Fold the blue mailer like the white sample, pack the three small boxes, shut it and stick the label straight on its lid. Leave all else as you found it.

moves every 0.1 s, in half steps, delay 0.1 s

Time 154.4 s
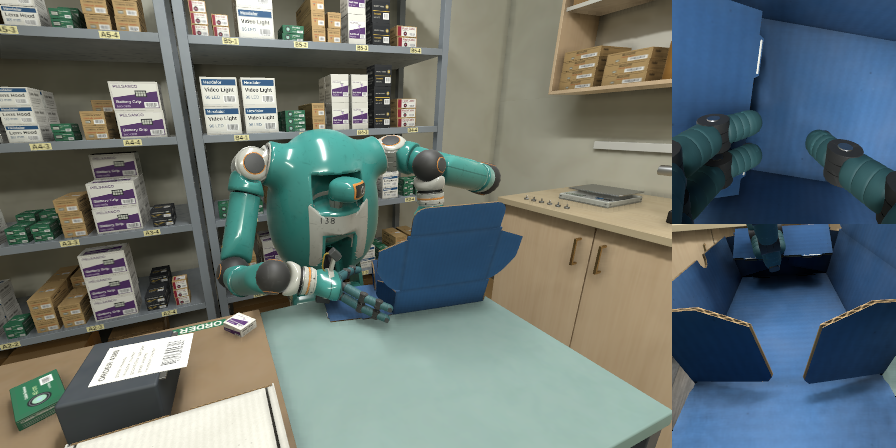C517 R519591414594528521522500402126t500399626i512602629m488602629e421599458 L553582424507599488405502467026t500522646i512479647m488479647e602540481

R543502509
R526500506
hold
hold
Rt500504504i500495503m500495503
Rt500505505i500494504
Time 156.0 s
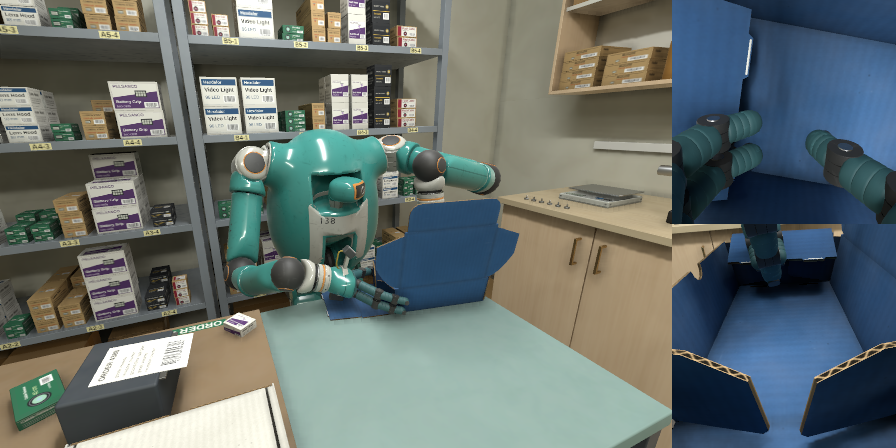C517 R525591415594528521522501402126t500417639i512586639m488584640e426600458 L553582424506599488405502467026t500522646i512479647m488479647e602540481

Rt500496497i500503498
Rt500501501
Rt500504504i500496503m500495504
Rt500505504i500495504m500494505
Rt500506505i500496503m500494505
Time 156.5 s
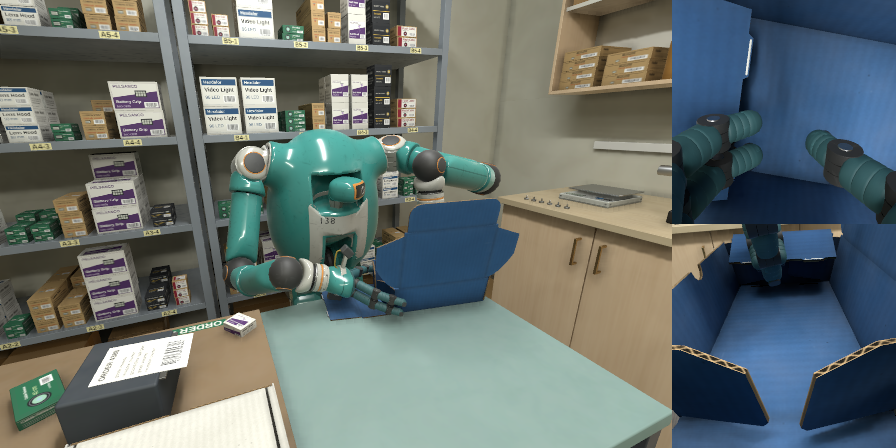C517 R524590415594528521522500402126t500407634i512592635m488591636e425599458 L553582424506599488405502467026t500522646i512479647m488479647e602540481

Rt500506504i500494504m500496502 Lm500499500
Rt500507504i500495503m500494503
Rt500503501m500499500
hold
R497500500t500499500
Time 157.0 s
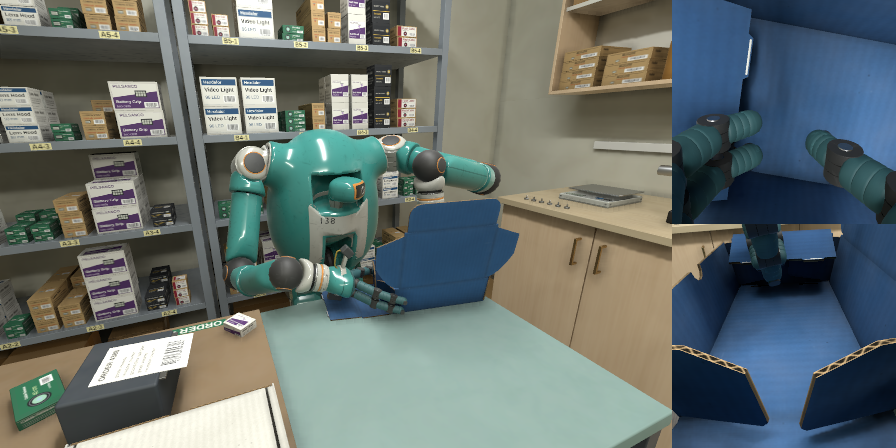C517 R524590415594528521522500402126t500415639i512585640m488583641e425599458 L553582424506599488405502467026t500522646i512479647m488479647e602540481

R496498501t500500501m500498501
R493498500t500505502i500496502m500495502
Rt500501500i500499501m500501500
R497500500t500499499m500502499
Rt500496498i500502499m500499501
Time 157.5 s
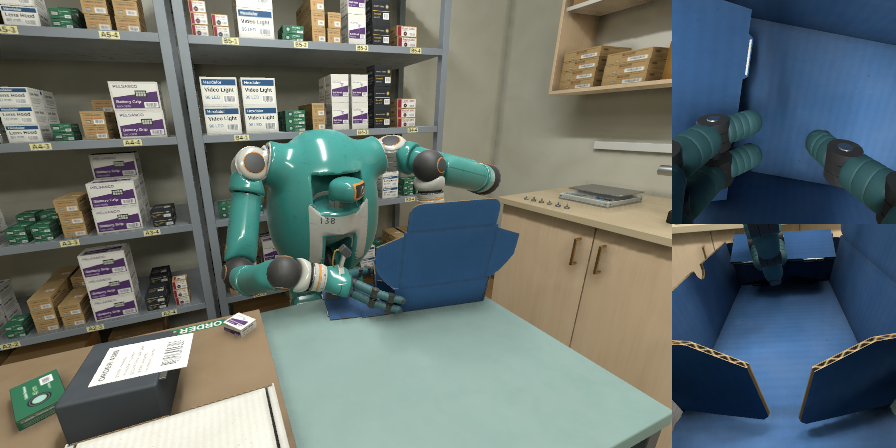C517 R523590415594528521522500402126t500417640i512584640m488583641e425599458 L553582424506599488405502467026t500522646i512479647m488479647e602540481

Rt500502502i500496502m500496502 Lm500499500
Rt500516507i500486506m500485506
Rt500531510i500475509m500476508
Rt500533509i500473508m500475507
Rt500530507i500475507m500474507 Lm500501500
R500502500t500521507i500484506m500481507
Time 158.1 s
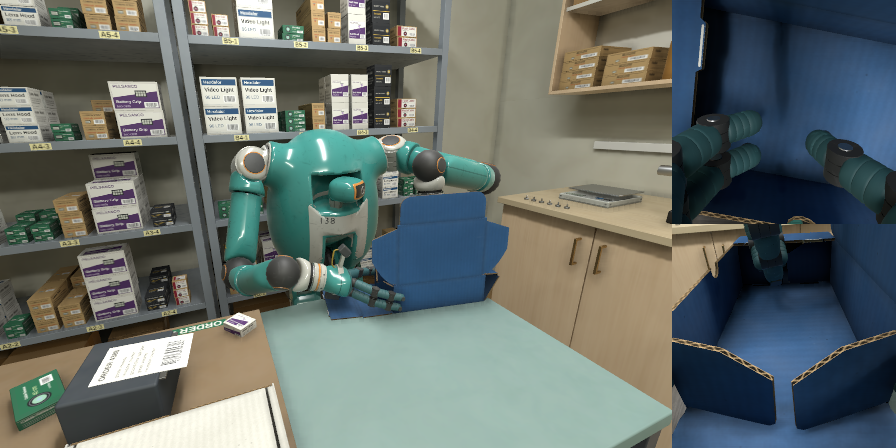C517 R523590415594528521522500402126t500427645i512573645m488573646e425599458 L553582424506599488405502467027t500522646i512479647m488478647e602540481

Rt500513505i500491504m500487505
R498502501t500508503i500496502m500492503
R497500502t500505502i500499501m500494502
Rt500503501i500500501m500496501
R497500500t500502500i500501500m500497501
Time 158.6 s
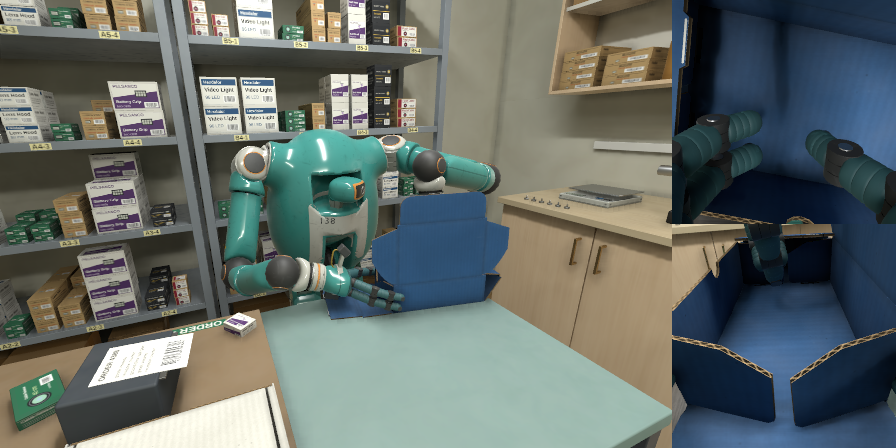C517 R522590415594528521522501402126t500425645i512573646m488573647e424599458 L553582424506599488405502467026t500522646i512479647m488479646e602540481

Rt500504502i500498501m500493503
Rt500515505i500490503m500485505
Rt500528507i500480505m500475506
Rt500535507i500476506m500470506
Rt500536507i500474505m500468505
Rt500538507i500475505
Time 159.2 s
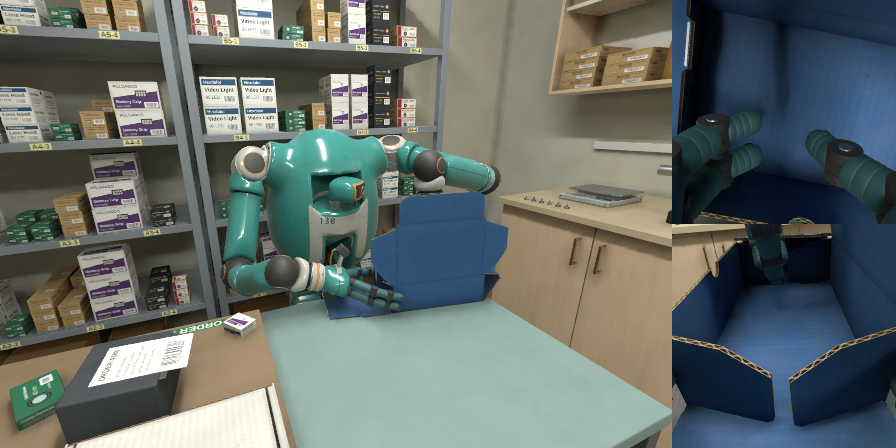C517 R522590415594528521522500402126t500425645i512571647m488571647e424599458 L553582424506599488405502467026t500522646i512479647m488479646e602540481

Rt500537507i500476505
Rt500537507i500478505m500470505
hold
Rt500536507i500479505m500471505
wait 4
R501498502
Ri500480505
hold
hold
L499474508497502502500t500509500i500492500m500491500e513468508
L497446517492504506500t500516500i500485500m500484500e527436517
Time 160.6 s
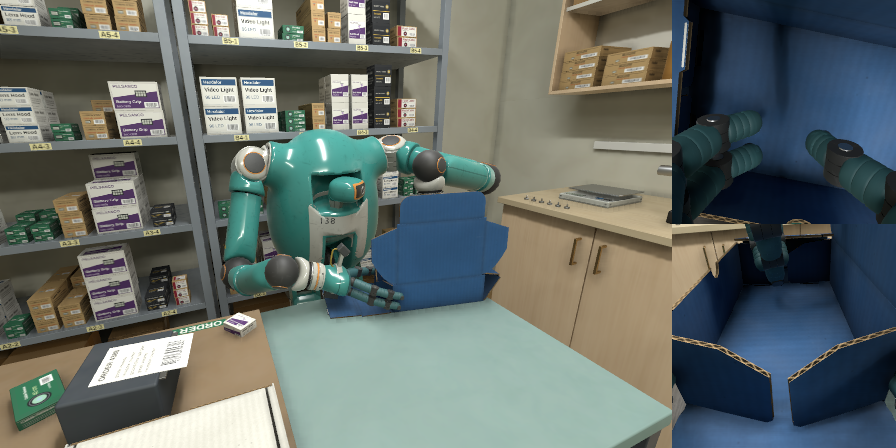C517 R522590415594528521522501402126t500425645i512571647m488571647e424599458 L553582424506599488405502468026t500522646i512478647m488479646e602540481

L500434520488506511500e535434529
R497502500m500470505 L503442518486510515500e535462539
R494500495 L516450508482510516500i500496500
R487498489500498500500 L530460498480510517500
R485502489500496500500 L545490487481510518500
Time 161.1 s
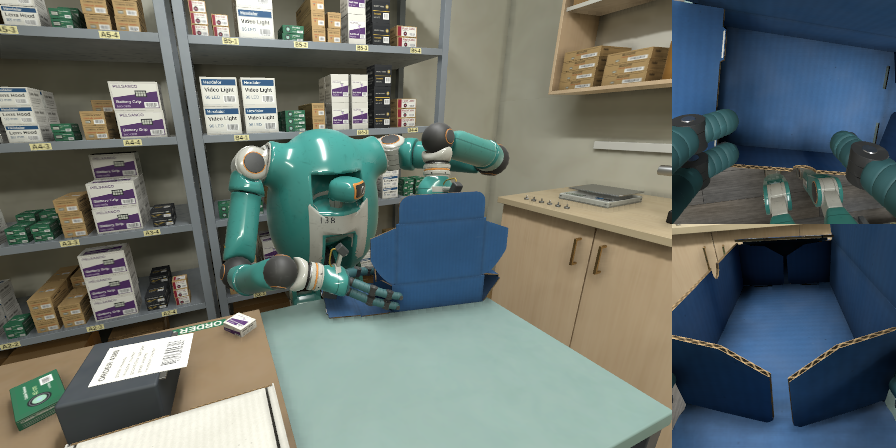C517 R521589415594527521522500402126t500425645i512571647m488571647e424599458 L555566427494596473404487476057t500538645i512464647m488464647e611528490

R482500488500496500500 L554514479481510518500
R482500488500496500500i500481505m500469505 L556526475480510517500
R485500489500496500500 L556524475480510517500
R485498489500496500500 L557524476480512517500
R485500489 L552524477482510516500
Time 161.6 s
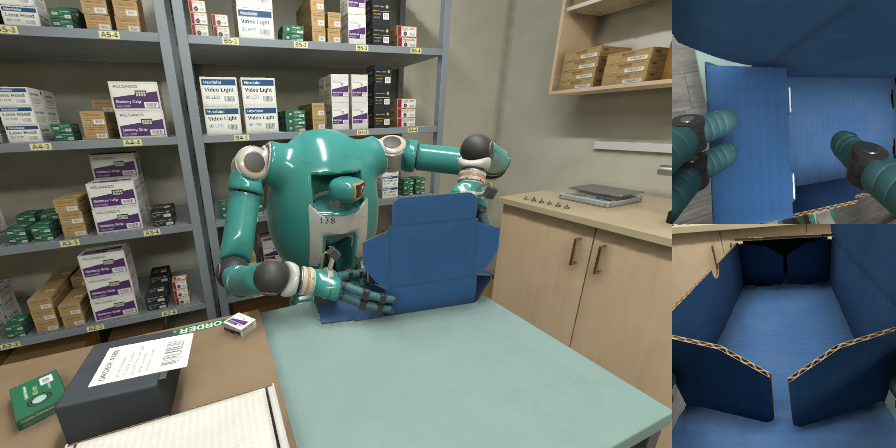C517 R516589412593527525526501403126t500425645i512571647m488571647e422597455 L569569421475587458406468489057t500538645i512464647m488463646e619534507

R490500493500498500500 L533516484489506508500
L511506495497502502500
Ri500481504m500468505
hold
hold
hold
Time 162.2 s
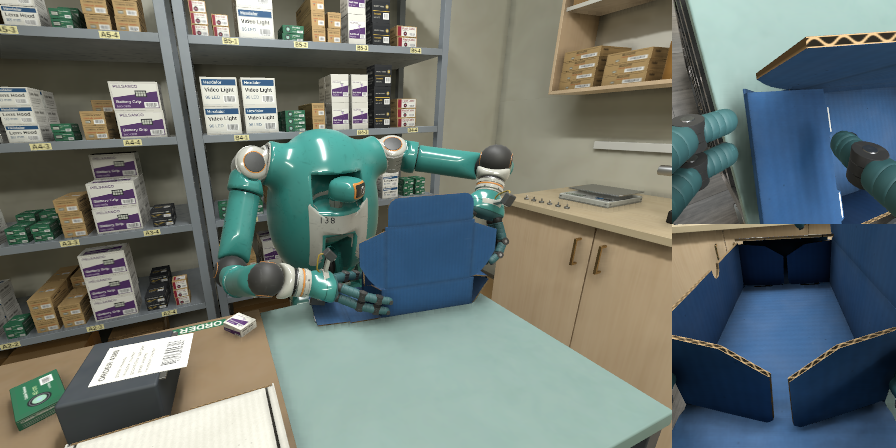C517 R515589410593527526527501404126t500425645i512571647m488571647e421596454 L575572419469583453407462495057t500538645i512464647m488463646e621538514

hold
Rt500534507i500483504 L498498501
hold
L501500502
hold
L500500500
L496506498498502504500t500501500i500499500m500499500
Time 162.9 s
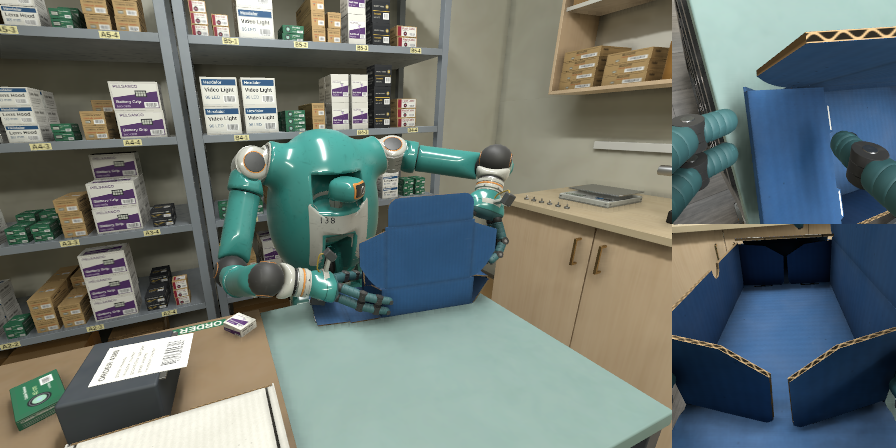C517 R515589410593527526527501404126t500425645i512571647m488571647e421596454 L575572419469583453407463495057t500538645i512464647m488463646e621538514

L493520497493506510500
L492530496489508515500
L491534494490510517500i500499500
Ri500484504m500467505 L485530493485510510500t500495500i500505500m500505500
L474524491482510498500
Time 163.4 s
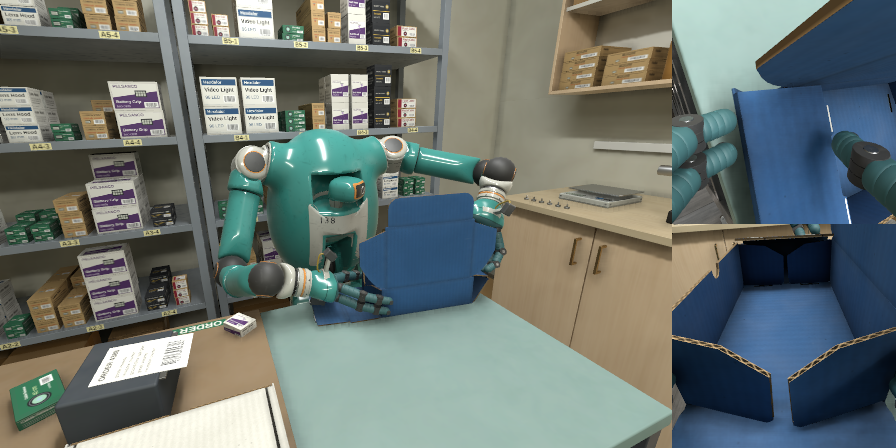C517 R515589411593527526527501404126t500425645i512571647m488571647e421596454 L573577418459576450411454503059t500539645i512463647m488463646e621543517

L471518491482508488500t500488500i500501500m500512500
L480516492487502482500t500497500i500502500m500502500
L487514495491498477500t500496499i500504499m500502499
L489512495493496476500t500494498i500511499m500505499
L492514496491496477500
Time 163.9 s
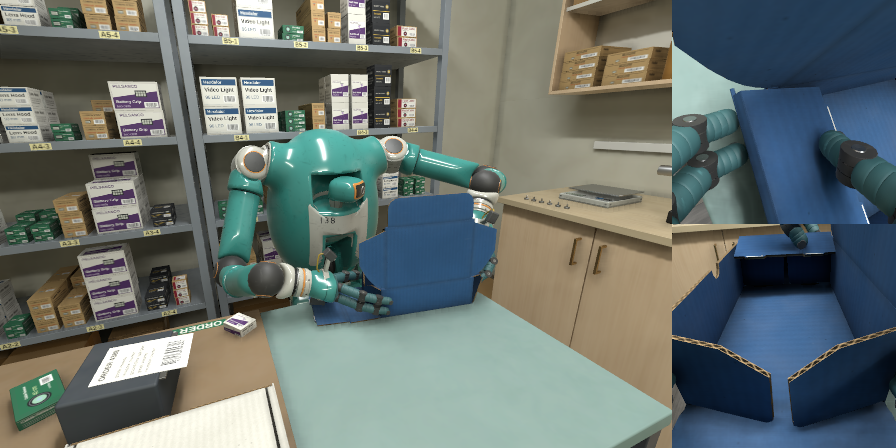C517 R515589410593527526527501404126t500425645i512571647m488571647e421596454 L568582416462573443408463513046t500531646i512465647m488470647e620547517

L497516495489498478500t500496500i500509499m500504500
L498522494489498478500m500501500
L500528493492498479500t500496500i500507499m500501500
L504536492493498476500
Ri500485504m500465505 L508544494489498471500
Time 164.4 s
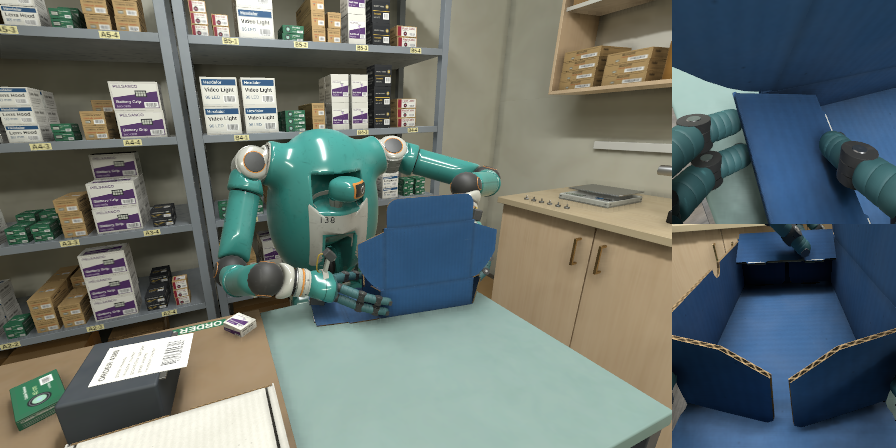C517 R514590411593528525526501403126t500425646i512571647m488571647e421596454 L566583415479572434402484514044t500531645i512467647m488473646e619548515

Rt500516505i500492503m500482505 L511548495491498474500t500492500i500508499m500502500
Rt500499500i500499500m500499500 L515548494497498482500
Rt500498499i500501500m500501500 L520548493502498489500t500490499i500509498m500503499
R503498498t500497499i500501500m500501500 Lt500489499i500510498m500503499
Ri500500501 Lt500488499i500510498m500503499
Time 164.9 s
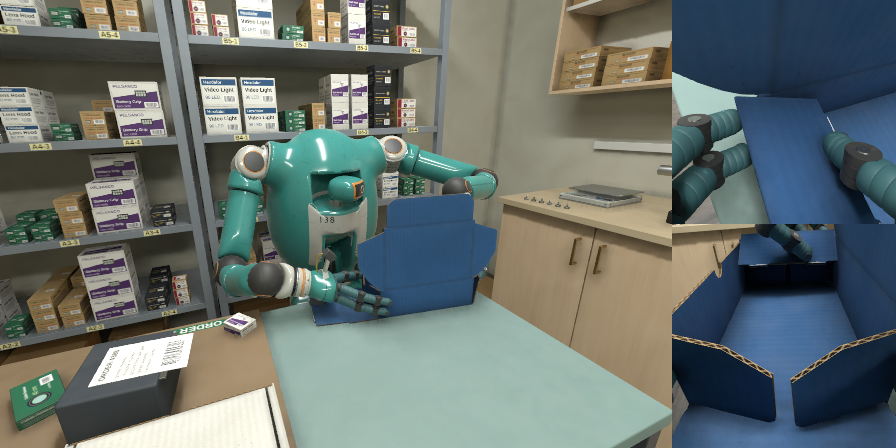C517 R514590411593527525526501404126t500424645i512574646m488574646e421596454 L566583414484566426402495517044t500533644i512468647m488474646e619550517

Lt500487499i500511498m500503499
Rt500501500 Lt500486499m500504499
Rt500505502i500498501 L517540493510500493500t500485498i500512498
Rt500509503i500495502m500495502 L514532492515510507500t500484498m500505499
Rt500510503i500493502m500493502 L511520492519516516500t500483497i500513497m500505499
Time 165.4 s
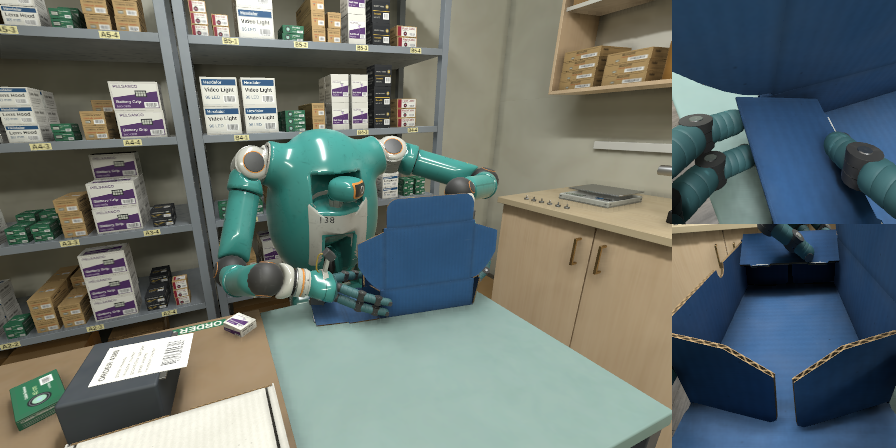C517 R514590411593527526527501404126t500425645i512576646m488576646e421597454 L567583414480567428402491519043t500533644i512469646m488476645e619550517

Rt500509503 L507506493518518522500t500483497i500511498
L503494493516522526500t500486498i500509499m500502500
Rt500507503i500499501m500498501 L498484494514524530500t500487498i500509500m500501500
Rt500506503i500501500m500500501 L493482497509524526500t500481495i500515498m500507499
Rt500505502i500502499m500501500 L491488504504520516500t500479493i500518497m500512497
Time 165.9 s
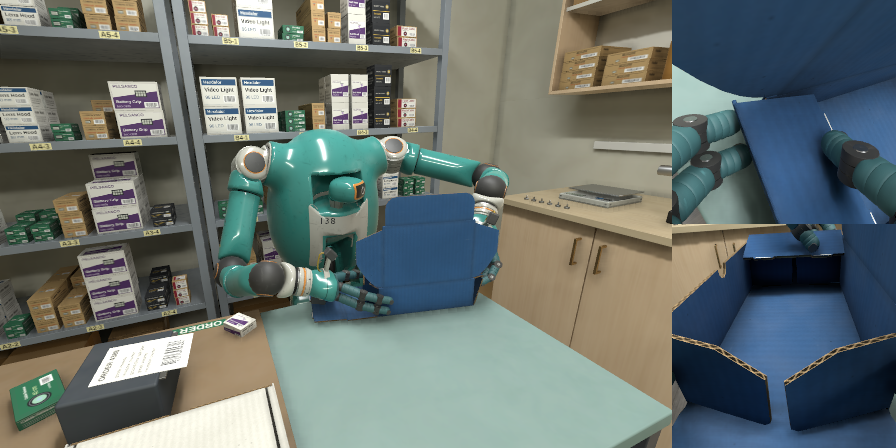C517 R515589411593527526527500404126t500424645i512574646m488574646e421597454 L567582412455568442411466529037t500527645i512470646m488475645e620545516

Rt500504501 L494498502503512510500t500489497i500515497m500510498
Rt500507503i500499501m500498501 L493506500501510509500t500498500i500511498m500506499
Rt500509503i500497501 Lt500502502i500509499m500504500
Rt500510504i500496502m500497501 Lt500503502i500504500m500499501
Rt500513504i500493502m500496501 L494502502
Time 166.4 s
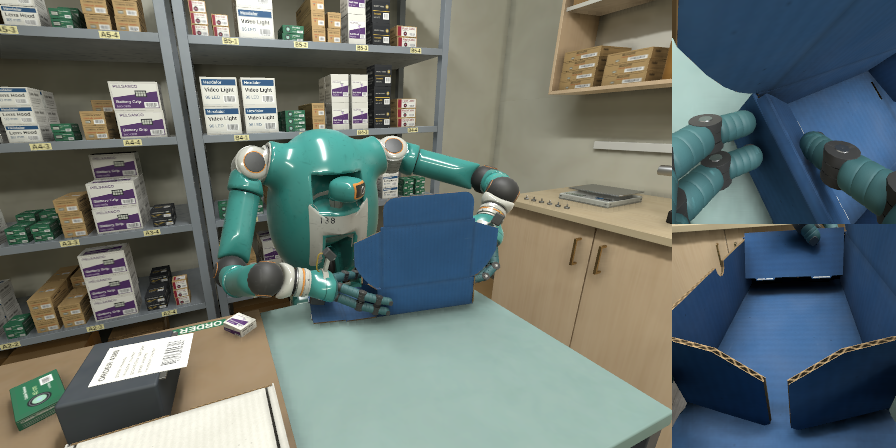C517 R514589411592527527528500404126t500423645i512576645m488575646e421596454 L567581412446565446416460536025t500519643i512475646m488479645e619547515

L494504502501502502500t500503501i500504500
Rt500512504 Lt500503501i500504500m500499501
Rt500508503i500498501m500497501 Li500504499m500499500
Rt500506503i500499501m500498501 L498502501t500503501i500504499
Rt500505502i500500501m500499501
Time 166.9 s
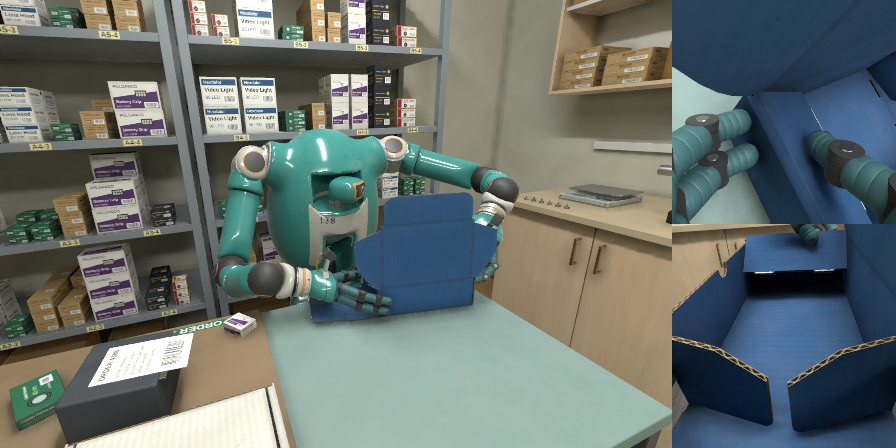C517 R514589411592527527528500404126t500425645i512574646m488574646e421596454 L567581412446565447416460536031t500522645i512472647m488476646e619547515

Rt500504502m500500501
Rm500501500 Li500504499
Rt500508503i500495502m500497501 Lt500501500m500499500
Rt500507503m500496501 L497502500500500500500i500503499
Rt500502501i500499501m500499501 L497506500500494490500i500501500m500501500
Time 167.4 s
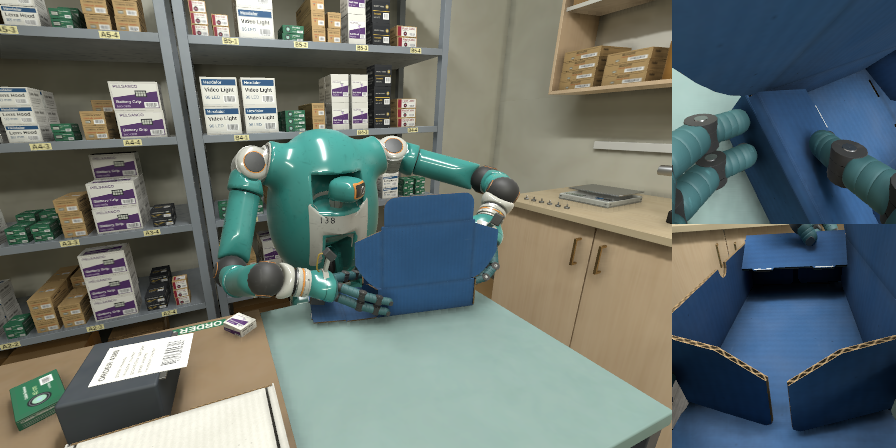C517 R514589411592527526527500404126t500424645i512576646m488576646e421596454 L567581412446565447416460536034t500524645i512471647m488476646e619548515

Rt500499499i500502499m500502499 L497508500499488481500t500499500i500501500m500501500
Rt500499499 L498510501496486478500t500499500i500501500
L499512498495484476500
L499518496493482473500
L498524494491482470500t500501500i500505499m500501500
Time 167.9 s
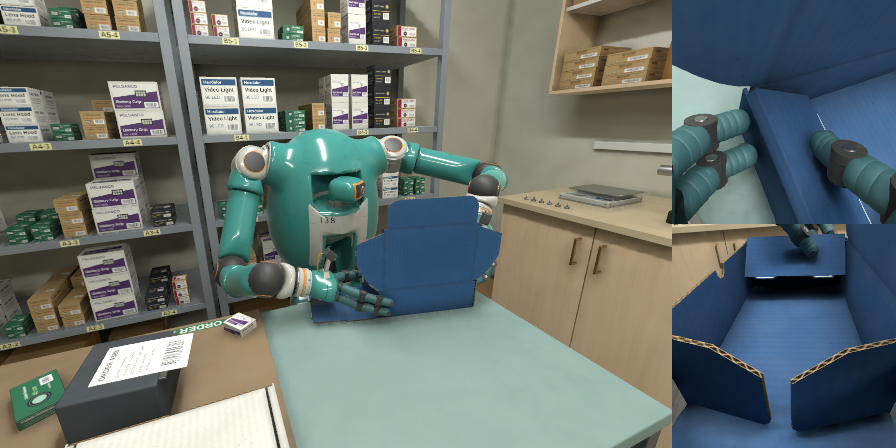C517 R515589411593527526527501404126t500422644i512579644m488577645e421596454 L566583412462571441408474528034t500524645i512471647m488476646e620544514

L498528494486482470500t500497499i500504499m500502500
Rt500502501 L501524494483482473500t500492498i500507498m500505499
Ri500498501 L507516495487488482500t500486496i500509498m500509498
L509508496491496491500t500487496i500509498m500509498
Rt500502501 L509506499496502498500t500489497i500510498m500508498
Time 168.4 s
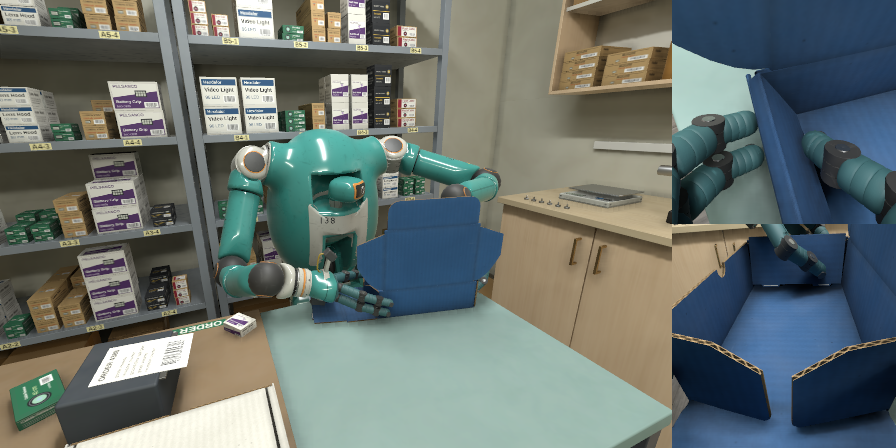C517 R515589411593527526527501404126t500422644i512579644m488577645e421596454 L567589411489569428401500515020t500517643i512477646m488482645e618549512

Ri500498501 L506502498500504503500t500491497i500511497m500508498
Rt500502501 Lt500490496i500512496m500509497
Ri500498501 Lt500488495i500513496m500509497
Rt500502501
Lt500486495i500514496m500510497
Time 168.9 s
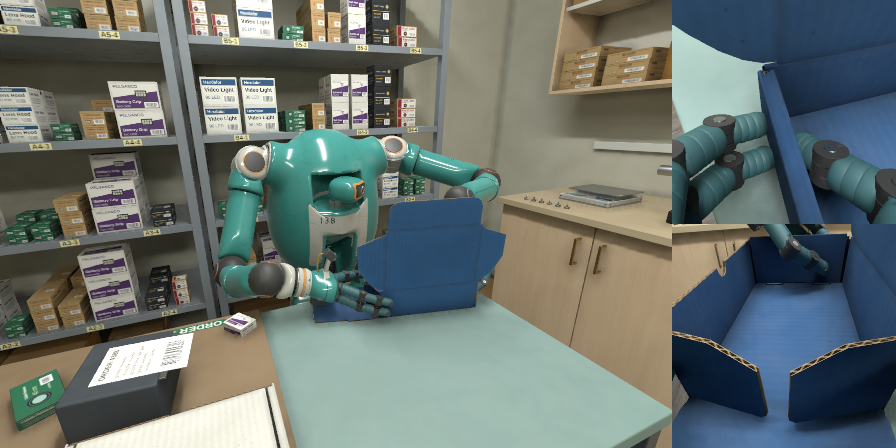C517 R515589411593527526527501404126t500422644i512578645m488577645e421596454 L568589410488568428401500517009t500511642i512483644m488488644e618549513

Lm500511496
Lt500486494i500514495
Lt500485493i500515494m500512495
Li500516494
hold
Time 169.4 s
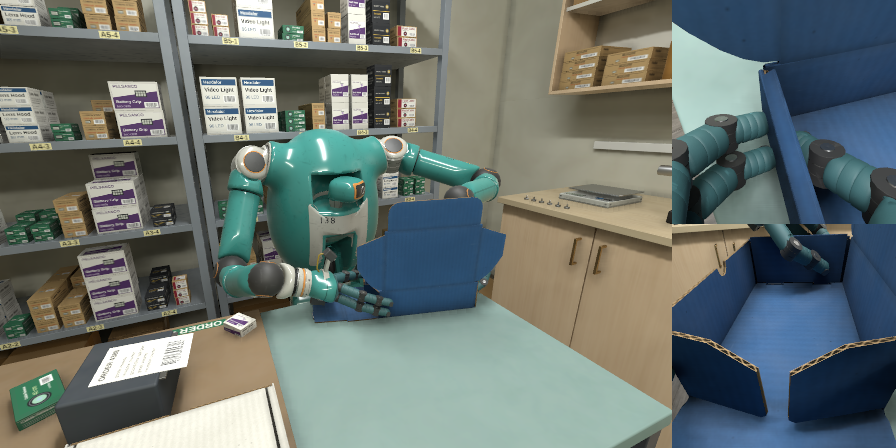C517 R515589411593527526527501404126t500423644i512578645m488577645e421596454 L568589410488568428401500517006t500510643i512484645m488489644e618549513

hold
L500502500495506503500
L500502500489510505500
L501502502487510507500
L501500502489510505500
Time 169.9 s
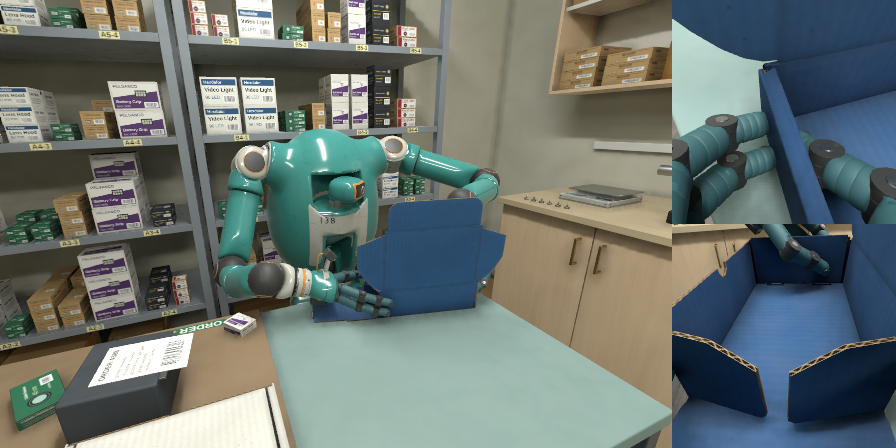C517 R515589411593527526527501404126t500422644i512578645m488577645e421596454 L568589410483564425402499521006t500510643i512484645m488489644e619550515

Rt500503501i500499500 L500500500492506503500t500484492i500517493m500513495
L500500500t500481490i500519492m500515494
Lt500478488i500521491m500517493
Lt500476486i500522490m500518492
L498502501498502501500t500478488i500521491m500516493
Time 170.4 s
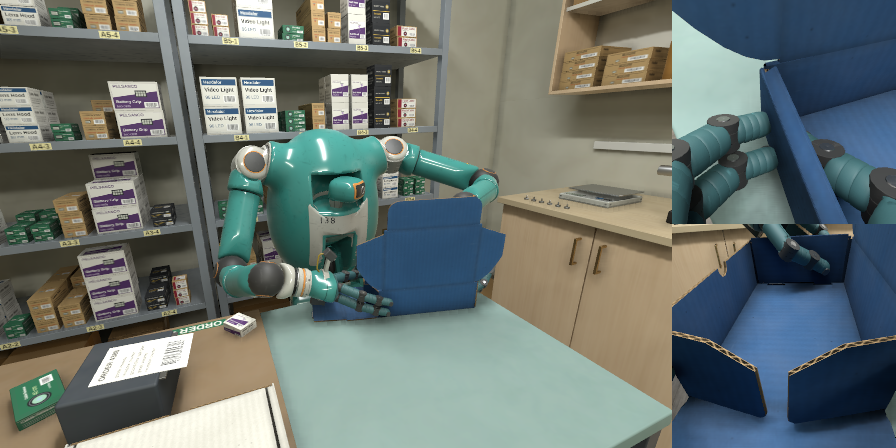C517 R515589411593527526527501404126t500423644i512577645m488577645e421596454 L568589410479560423403498524005t500510643i512485645m488490644e619550518

L500506500491502501500t500482491i500517493m500513495
Ri500500501 L500512500486500500500t500485493i500515494m500511496
Rt500503502 L500516500484500502500t500487494i500514495m500509497
L502522499485500503500t500488494i500513495m500508497
L504526499485502503500t500489495i500512495
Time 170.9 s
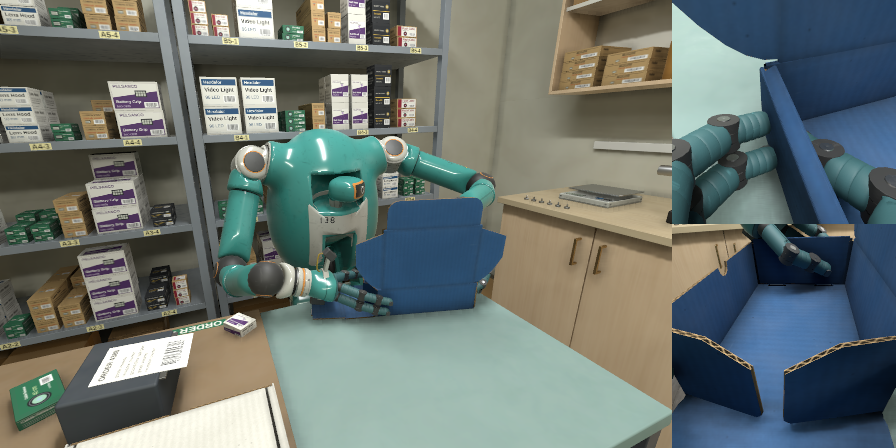C517 R514589411593527526527501404126t500422644i512578645m488577645e421596454 L568589410479554418403499524006t500510644i512485646m488490644e619554521

L506530501485502503500i500510496m500507498
L506532501t500490495
Rt500505502 Li500509497m500506499
hold
hold
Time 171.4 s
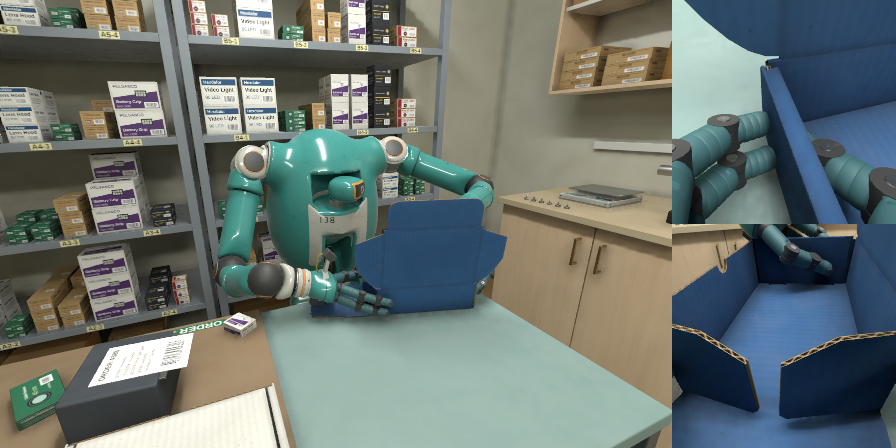C517 R514590411592527527527501404126t500422645i512577646m488577645e421596454 L567590410479552417403497523006t500510644i512485646m488489644e618556522

L506530501487504499500t500491496i500509497
hold
Rt500505502
hold
L504532499486504500500
L502536499484504502500
hold
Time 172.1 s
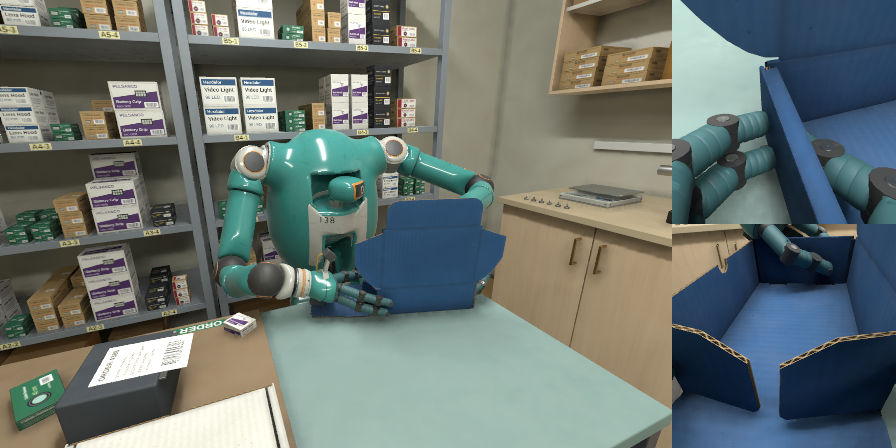C517 R514590411592527527527501404126t500422644i512577646m488577645e421596454 L567590410479552417403498524006t500510644i512484646m488489644e618556522

Rt500506501 Lt500493497i500507498m500505499
Lt500498499i500502499m500502500
Rt500506502 Lt500501500i500499500m500499500
Lt500502500i500498500m500498500
Lt500504500i500497500m500497500
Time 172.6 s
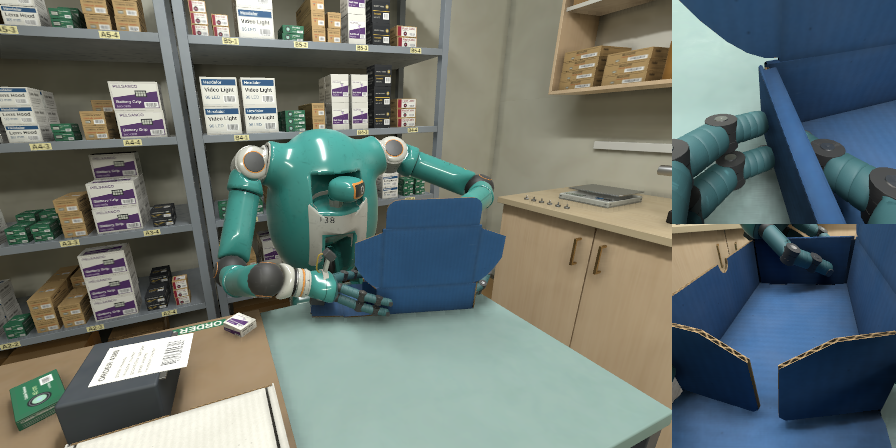C517 R514590411592527527527501404126t500423644i512577646m488577645e421596454 L567590410478551417403497524008t500511644i512483646m488488645e618556522

Lt500505500i500497500m500497500
L504534499484502499500t500512501i500493500m500491501
Lt500513501i500492500m500489502
Rt500504502 Lt500513501m500490502
Rt500503502 Lt500510501i500499500m500497501
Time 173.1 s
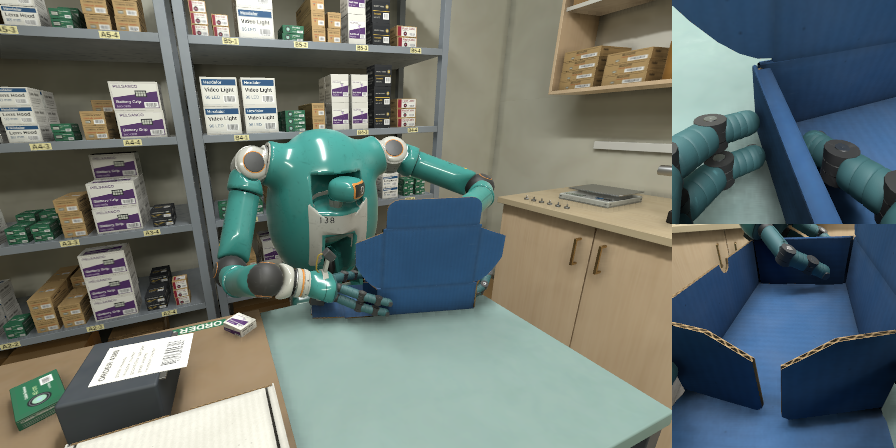C517 R514590411592527527527501404126t500424645i512577646m488577645e421596454 L567590410476551418403496525027t500522645i512476646m488479645e619555522

Li500503500
Rt500502501 Lt500503501
L507532500t500500501
L506520498493500497500t500498500
Rt500501500 L506508498503500493500t500497500
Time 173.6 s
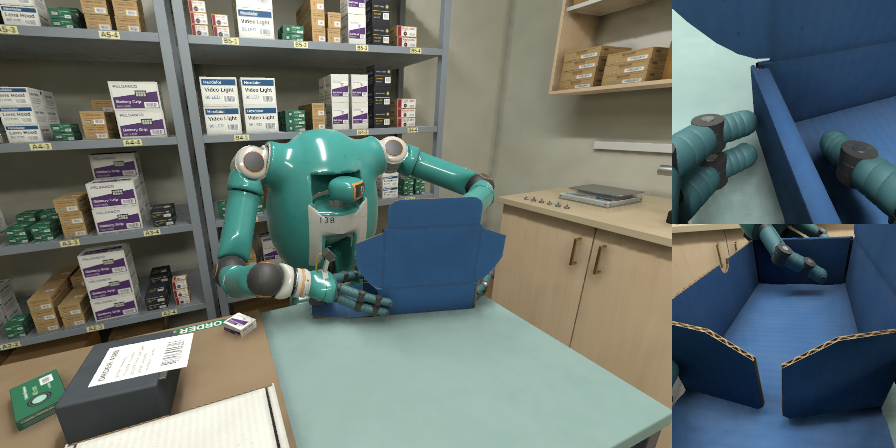C517 R514590411592527527528500404126t500424645i512577646m488577645e421596454 L567590410476551418403497526038t500531646i512476646m488476646e619555522

L503492498505500494500t500496500
L502480499508500494500t500496500e506468484
Rt500499500 L500484500507500495500
hold
Rt500498499
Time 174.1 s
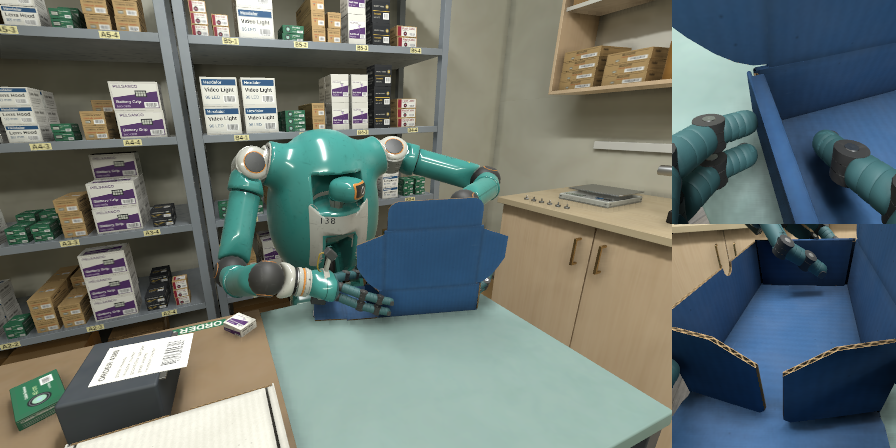C517 R515589410593527526527500404126t500425645i512577646m488577645e421596453 L567587410479561423403498525033t500526646i512476646m488476646e620548517

hold
Ri500499500
Rm500499500
Ri500499500
L500506500
hold
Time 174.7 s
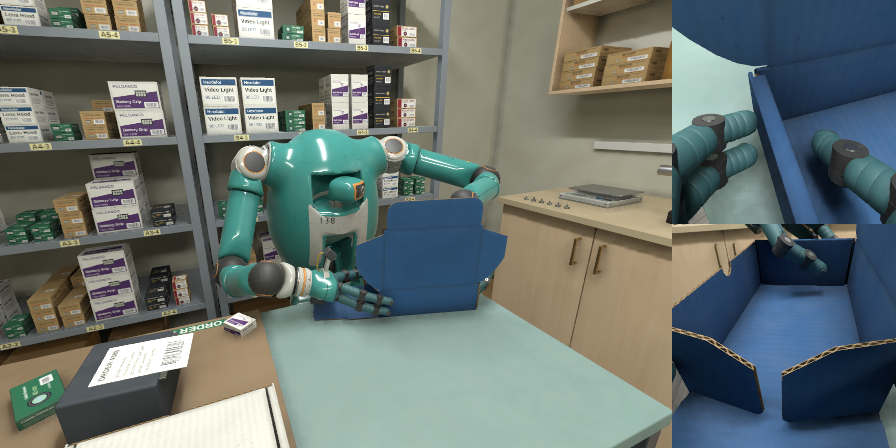C517 R515589410593527526527500404126t500423644i512576646m488576645e421596454 L567587410479561423403499525033t500526646i512476646m488476646e620548517

hold
hold
R480498500t500495497i500505497m500505497 L502504503510494497500t500494499i500504500m500505500
R459490498 L503504505521486495500
R439466494e467494499 L502502506525484494500t500494500i500504500
R428450495504502502500t500507503i500494503m500497502e460488496 L502504506523486494500t500495500i500504500m500505500
